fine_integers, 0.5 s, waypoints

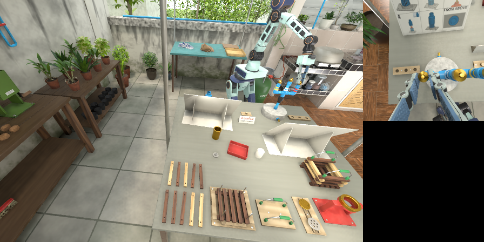R 565 1 341, 37 -8 -93, -23 -97 -1, 24. Base. Camera 1313 -1240 864, -70 25 -67, 31 95 4
56472,116,34112,30270,-3483,5921,2367,0,0,0

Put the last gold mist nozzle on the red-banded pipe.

56641,368,33798,26566,-12613,5124,1422,-25,-18,1
